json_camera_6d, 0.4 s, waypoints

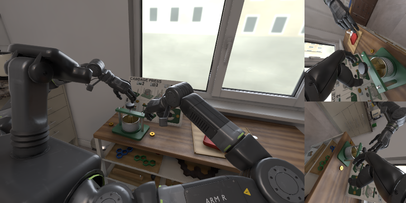R 23 81 636, 17 61 78, -89 -24 39, 48, tips 15 15 124, 24 78 125, 6 79 126, -10 40 66, -21 39 59. L -142 -13 763, 16 59 79, -93 -18 32, 62, tips 15 -8 124, 24 -85 125, 7 -85 125, -10 -40 66, -21 -39 60. Base. Camera 539, 3 -90 -43
{"right": {"position": [0.023, 0.081, 0.636], "rotation": [-0.421, 0.759, -0.497, -0.890, -0.240, 0.387], "gripper": 0.048, "thumb": [0.015, 0.015, 0.124], "index": [0.024, 0.078, 0.125], "middle": [0.006, 0.079, 0.126], "ring": [-0.010, 0.040, 0.066], "little": [-0.021, 0.039, 0.059]}, "left": {"position": [-0.142, -0.013, 0.763], "rotation": [-0.332, 0.787, -0.520, -0.929, -0.179, 0.323], "gripper": 0.062, "thumb": [0.015, -0.008, 0.124], "index": [0.024, -0.085, 0.125], "middle": [0.007, -0.085, 0.125], "ring": [-0.010, -0.040, 0.066], "little": [-0.021, -0.039, 0.060]}, "base": [0.000, 0.000, 0.000]}

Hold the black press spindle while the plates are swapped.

{"right": {"position": [0.025, 0.078, 0.627], "rotation": [-0.355, 0.784, -0.509, -0.920, -0.196, 0.341], "gripper": 0.048, "thumb": [0.015, 0.015, 0.124], "index": [0.024, 0.078, 0.125], "middle": [0.006, 0.079, 0.126], "ring": [-0.010, 0.040, 0.065], "little": [-0.021, 0.039, 0.059]}, "left": {"position": [-0.128, 0.016, 0.784], "rotation": [-0.350, 0.784, -0.512, -0.922, -0.194, 0.334], "gripper": 0.062, "thumb": [0.015, -0.008, 0.125], "index": [0.024, -0.085, 0.125], "middle": [0.007, -0.085, 0.125], "ring": [-0.010, -0.040, 0.065], "little": [-0.021, -0.039, 0.060]}, "base": [0.000, 0.000, 0.000]}
